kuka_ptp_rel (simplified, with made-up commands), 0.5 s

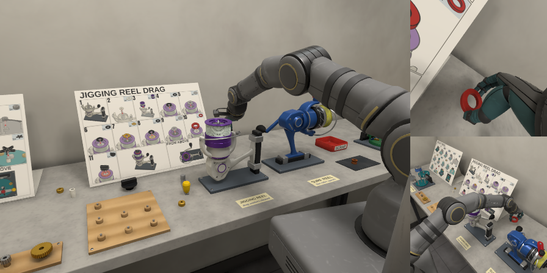R joints -18 62 -16 54 2 30 21, 700 93 57, 0 0 -100, 99 -14 0, 41, tips 13 10 104, 20 64 106, 5 63 105. Torso joints 528. Base. Camera -198 400 390, 92 -22 -33, -23 -97 -1

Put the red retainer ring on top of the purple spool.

PTP_REL {A1 -10.21, A2 -23.01, A3 -3.70, A4 23.31, A5 -0.64, A6 0.05, A7 -3.03}
GRIP(26.6)
